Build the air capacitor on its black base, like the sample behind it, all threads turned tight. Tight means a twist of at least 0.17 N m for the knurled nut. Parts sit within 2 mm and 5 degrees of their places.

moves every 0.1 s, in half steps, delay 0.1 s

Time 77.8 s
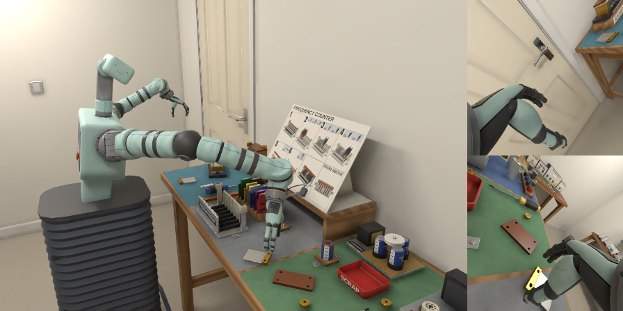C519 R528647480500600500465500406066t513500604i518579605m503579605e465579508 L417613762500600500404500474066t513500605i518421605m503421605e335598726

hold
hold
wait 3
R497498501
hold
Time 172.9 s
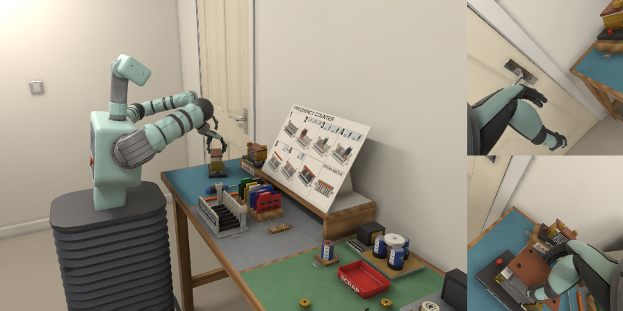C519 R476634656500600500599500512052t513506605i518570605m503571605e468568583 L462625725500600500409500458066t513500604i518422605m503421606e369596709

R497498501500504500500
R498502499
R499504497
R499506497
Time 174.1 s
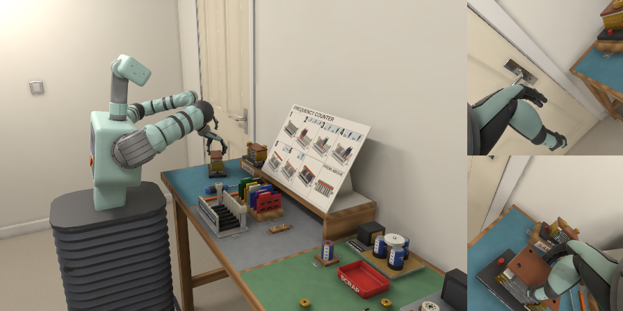C519 R476637657500600500599500510052t513506604i518570605m503571605e468571584 L462625725500600500409500458066t513500604i518422605m503421606e369596709

hold
hold
R497500496
R497506496
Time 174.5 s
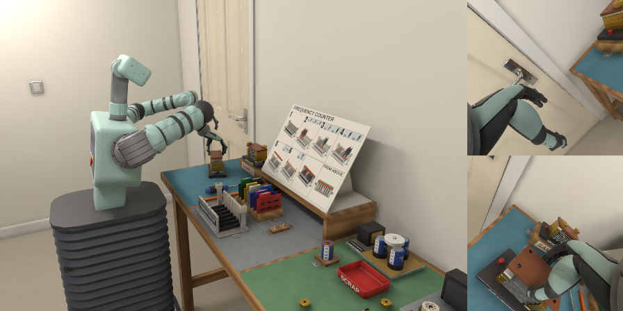C519 R475637657500600500599500510052t512507604i518570605m503571605e468571584 L462625725500600500409500458066t513500604i518422605m503421606e369596709

R497510496
R497510496
R499508497
R499508497
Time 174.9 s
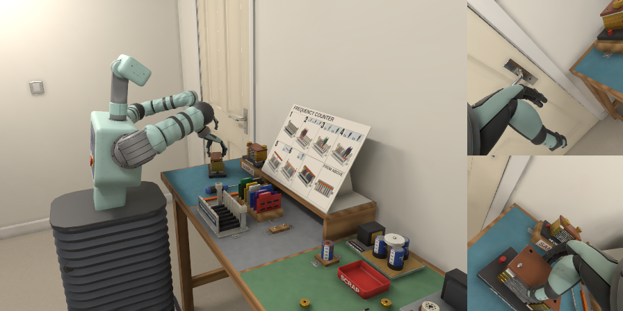C519 R475639657500600500600500510052t512507604i518570605m503571605e468572584 L462625725500600500409500458066t513500604i518422605m503421606e369596709

R497508496
hold
hold
R499506497
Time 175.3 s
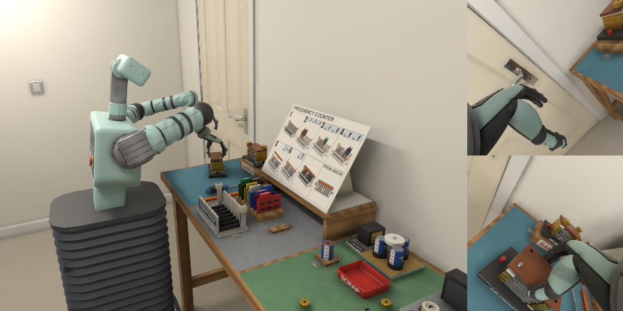C519 R475639657500600500600500510051t512507604i518570605m503571605e468572584 L462625725500600500409500458066t513500604i518422605m503421606e369596709

hold
R499500497
R499496497
hold
R501498498
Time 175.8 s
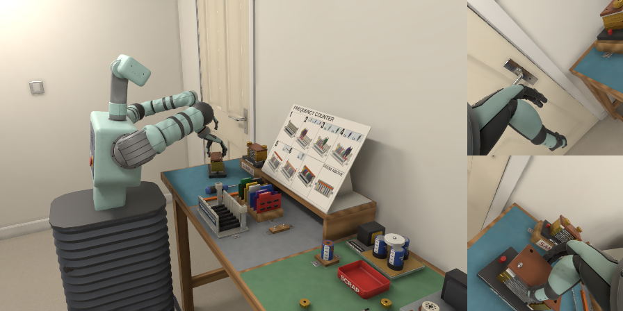C519 R475639657500600500600500510052t512507604i518570605m503571605e468572584 L462625725500600500409500458066t513500604i518422605m503421606e369596709

R498498499500498500500
hold
R496496498502502501500
R495496497502504501500
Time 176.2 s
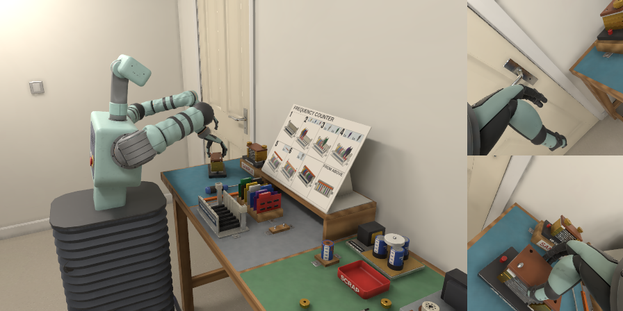C519 R475639657500600500600500510052t512507604i518570605m503571605e468572584 L463625725500600500409500458066t513500604i518422605m503421606e369596709

R496496496
R496496494500498500500
R496496494500496500500t503512499i500490499
R498496495
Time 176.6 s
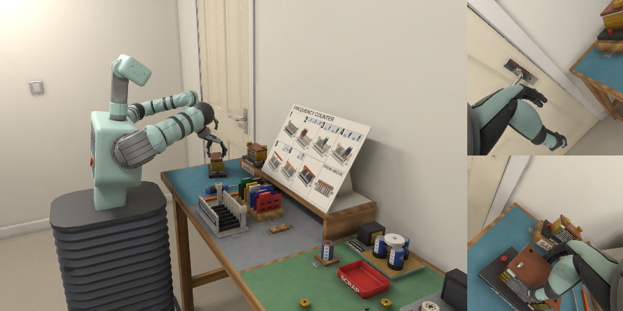C519 R475639657499600500599501511052t512507604i518571605m503571605e468572584 L463625725500600500409500458066t513500604i518422605m503421606e368596709

R500496496500502500500
R500496496500506500500
R501496498500502500500
R500498500
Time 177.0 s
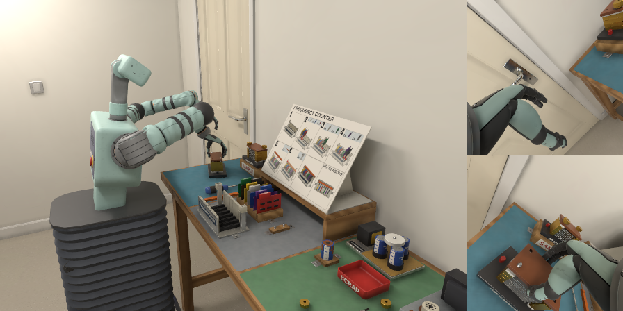C519 R476639657499600500600501509052t513507604i518570605m503571605e468572584 L462625725500600500409500458066t513500604i518422605m503421606e368596709

R498502499
R497504496
R497502496
hold
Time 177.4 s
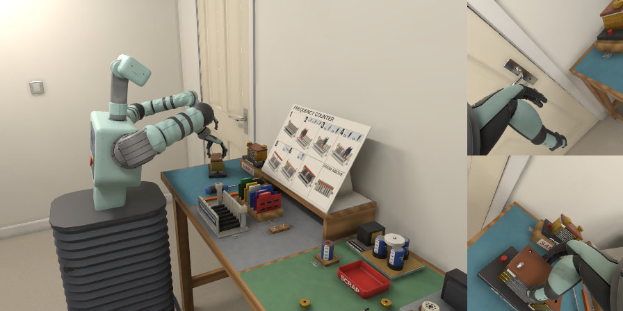C519 R475640657499600500600501509052t513506604i518570605m503571605e468573584 L462625725500600500409500458066t513500604i518422605m503421606e369596709

hold
R497496496
Rt501510500i500494500m500497500
Rt500503500i500498500m500499500
Rt500499500i500501500m500501500
Rt500499500i500501500m500501500
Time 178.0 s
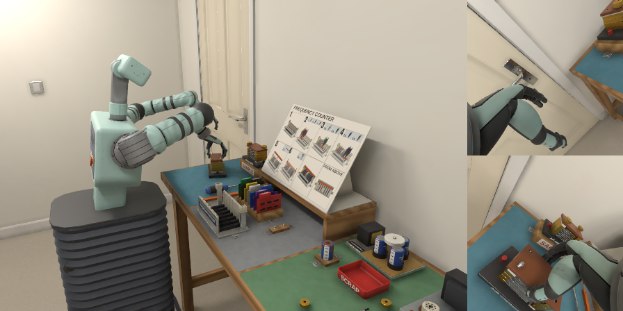C519 R475640657499600500600501510053t512506604i518571605m503572605e468573584 L462625725500600500409500458066t513500604i518422605m503421606e369596709

Rt500498500i500501500m500502500
Rt500497500i500502500m500502500
Rt500495500i500506500m500505500
Rt500495500i500507500m500505500
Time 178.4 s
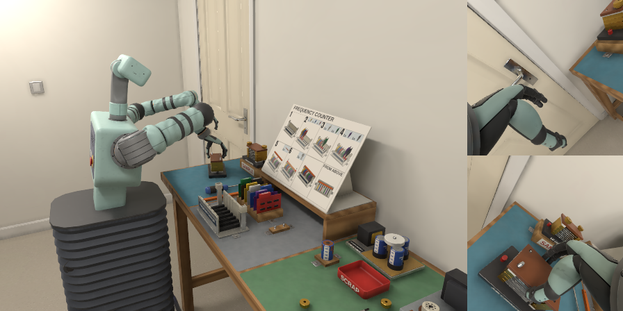C519 R475640657499600500600501509059t512503604i518574605m503575605e468573584 L462625725500600500409500458066t513500604i518422605m503421606e369596709

Ri499504500
Rt500499500
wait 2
R499492497
R499472497501498498500
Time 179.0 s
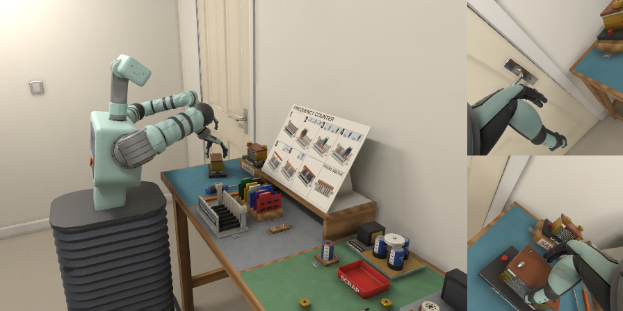C519 R475640657499600500600501509066t512500604i517579605m503578605e468573584 L462625725500600500409500458066t513500604i518422605m503421606e369596709

R500450491
R510434467500498500500
R524430438500496500500
R538452410500492500500e557460417
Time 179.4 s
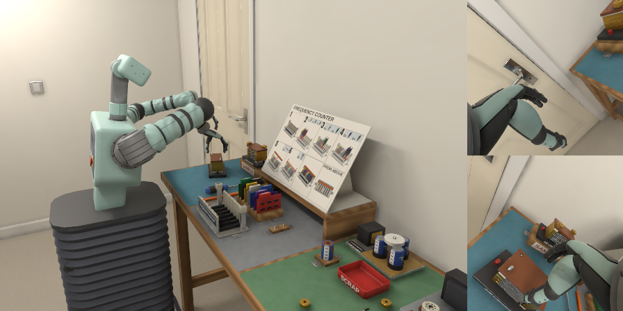C519 R477629652500600500599500511066t512500604i517579605m503578605e472562577 L462625725500600500409500458066t513500604i518422605m503421606e369596709

R545480391499490502500e565478401
R549492384499490502500e561486390
R548492381497490501500
R547490383498490499500
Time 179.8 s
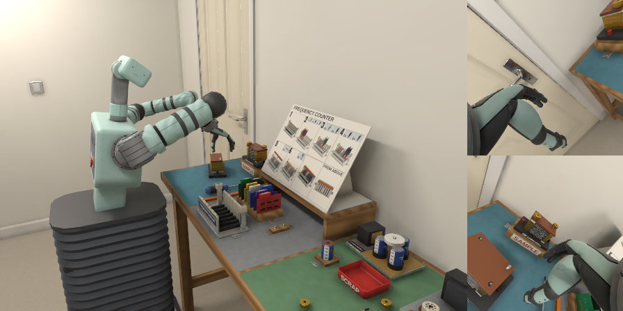C519 R487625629500600501598500519066t512500604i517579605m503578605e485557552 L463625725500600500409500458066t513500604i518422605m503421606e369596709

R545494382497492501500
R548492381497492501500
R551494380497490501500
R551494380498490499500
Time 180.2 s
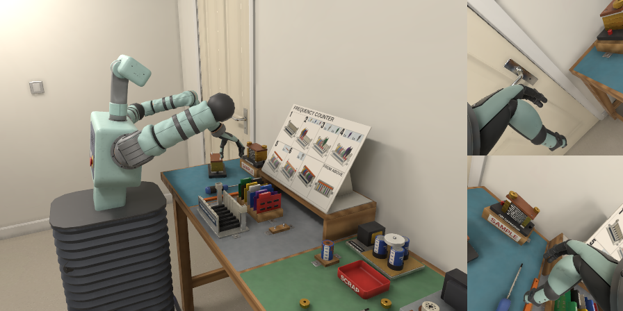C519 R498623604500600501597500526066t512500604i517579605m503578605e489556524 L462625725500600500409500458066t513500604i518422605m503421606e368596709

R547494383500490500500
R547492383500490500500
R547492383497492501500
R546492384497492501500
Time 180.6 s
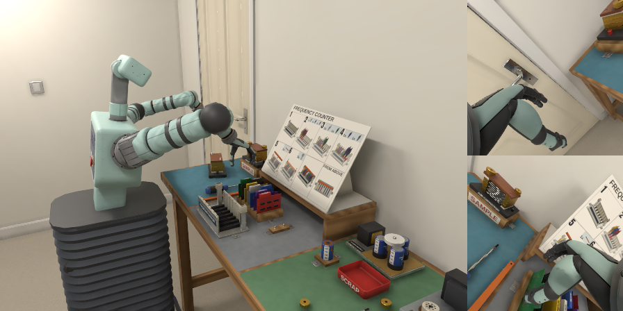C519 R509623579500600501594500533066t512500604i517579605m503578605e482559494 L462625725500600500409500458066t513500604i518422605m503421606e368596709

R546492384498490499500
R547492387498490499500
R543492396500492500500
R533494420500494500500
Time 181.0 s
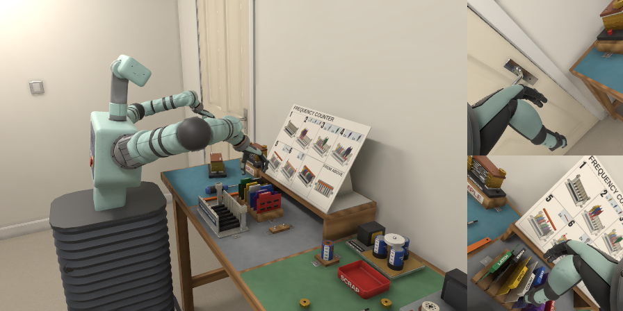C519 R519621554500600500592500540066t512500604i517579605m503578605e468564474 L462625725500600500409500458066t513500604i518422605m503421606e369596709

R520496445
R510496471498498499500
hold
hold
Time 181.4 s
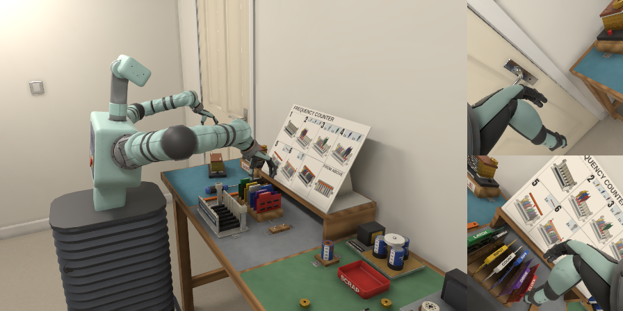C519 R523621544500600500590500543066t512500604i517579605m503578605e464565470 L463625725500600500409500458066t513500604i518422605m503421606e369596709

hold
hold
hold
R499498502
hold
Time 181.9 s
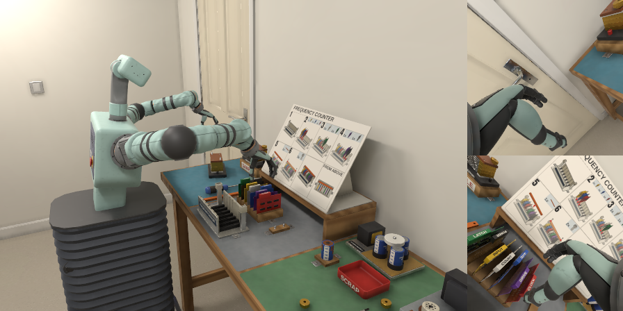C519 R523621544500600500590500543066t512500604i517579605m503578605e464565470 L463625725500600500409500458066t513500604i518422605m503421606e369596709

hold
hold
hold
B500496500
B499488500
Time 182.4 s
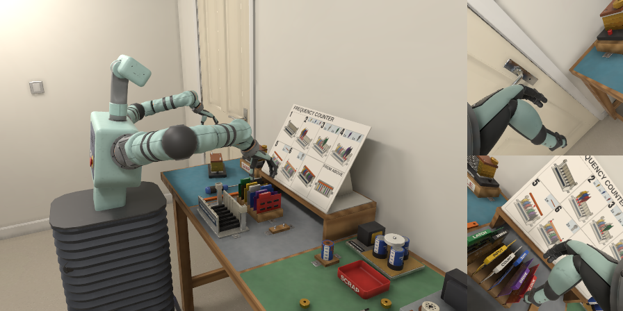C519 R523621544500600500590500543066t512500604i517579605m503578605e465565470 L463625725500600500409500458066t513500604i518422605m503421606e369596709

B498479500
B498472500
B498464500
B497457500
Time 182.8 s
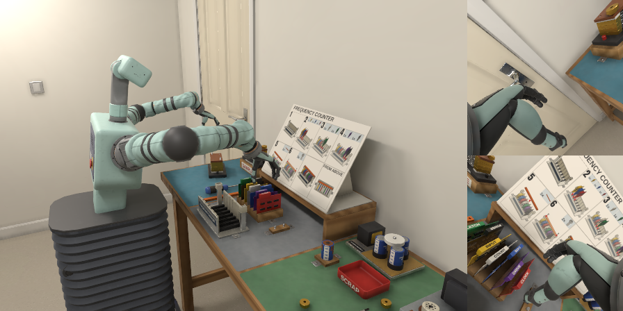C519 R527621535500600500590500543066t512500604i517579605m503578605e469565459 L466625715500600500409500458066t513500604i518422605m503421606e373596698

B496451500
B496445499
B495440499
B495437500
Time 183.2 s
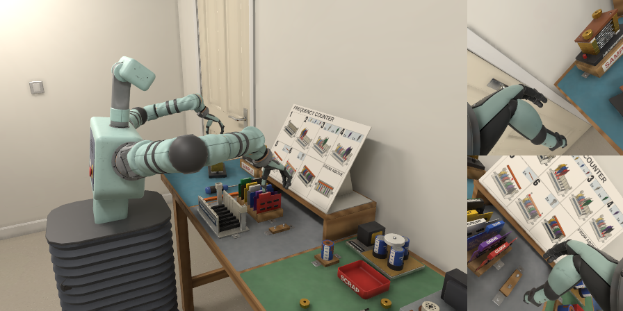C519 R534621514500600500590500543066t512500604i517579605m503578605e477565436 L474625694500600500409500459066t513500604i518422605m503421606e381596675

B495433500
B495431500
B495431500
B495431499
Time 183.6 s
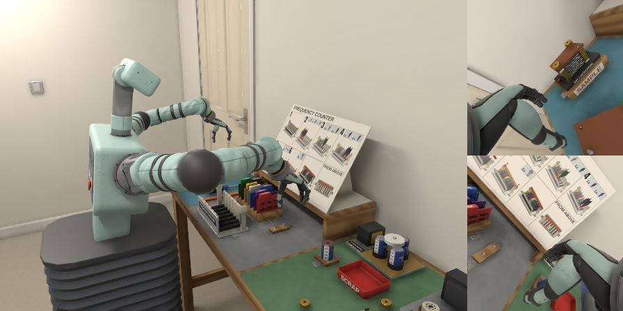C519 R545621485500600500590500543066t512500604i517579605m503578605e487565408 L484625666500600500409500458066t513500604i518422605m503421606e392596647

B495431499
B495434500
B495437500
B495441500
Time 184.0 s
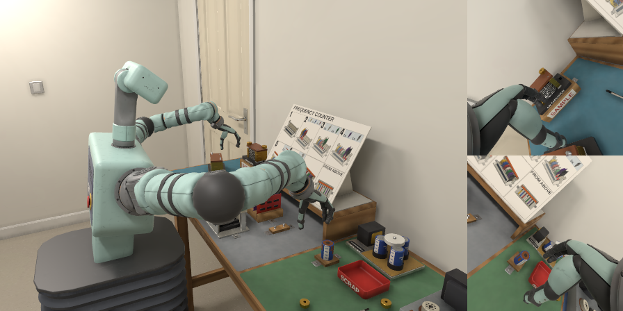C519 R555621457500600500591500543066t512500604i517579605m503578605e497565380 L495625637500600500409500459066t513500604i518422605m503421606e402596619

B496446500
B497452500
B497458500
B497465500
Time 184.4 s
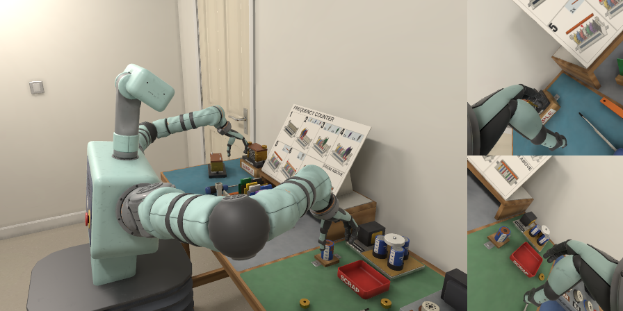C519 R563621435500600500591500542066t512500604i517579605m503578605e505565360 L503624615500600500409500459066t513500604i518422605m503421606e410596599

B498473499
B499481499
B499489500
hold
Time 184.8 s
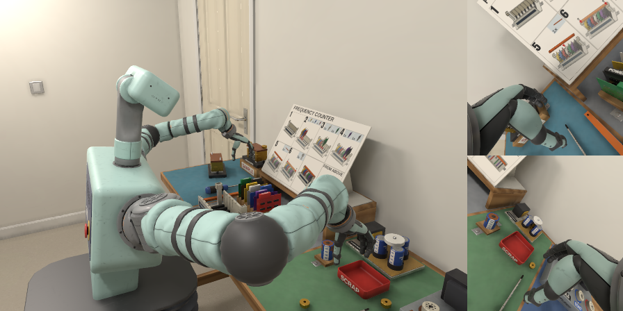C519 R567621424500600500591500542066t512500604i517579605m503578605e508565351 L507624605500600500409500459066t513500604i518422605m503421606e413596590

hold
hold
hold
hold
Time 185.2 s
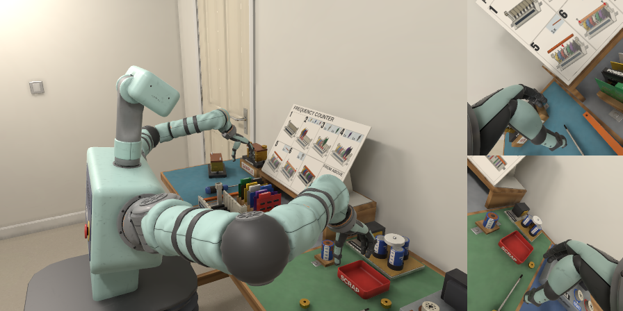C519 R567621425500600500591500542066t512500604i517579605m503578605e508565351 L507625605500600500409500459066t513500604i518422605m503421606e413596590

R520512501t500503500i500499500m500498500
R543528508t500508500i500493500m500493500
R569546514t500513500i500488500m500488500
R587560518t500506500i500489500
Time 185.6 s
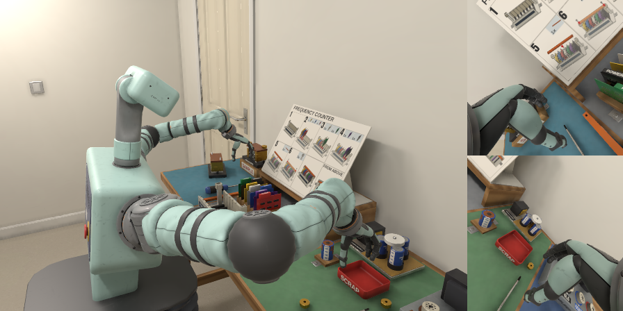C519 R573625426500600500591500542058t512504604i517575605m503574605e514566356 L507625605500600500409500459066t513500604i518422605m503421606e413596590

R589572519t500505500i500496500m500495500
R577574516t500501500
R549564509501500498500t501506500i500497500m500499500
R519548503t500499500i501500500
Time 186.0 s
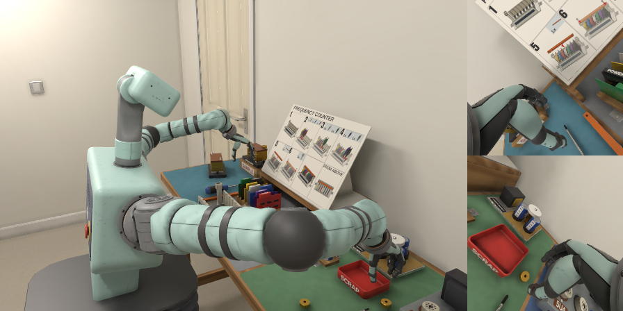C519 R591641430499600500590501543045t512511604i517568605m503567605e526573367 L507625605500600500409500459066t513500604i518422605m503421606e413596590

R503526499t500504500i500496500m500497500
Rt500501500i500499500m500499500
Rt500501500
hold
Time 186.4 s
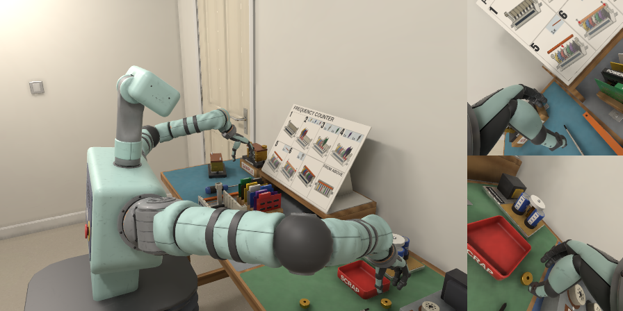C519 R593647430500600500591500542039t513513604i518565605m503565605e527574368 L507625605500600500409500459066t513500604i518422605m503421606e413596590

R498500499
R498510499
R498524499
R496534500
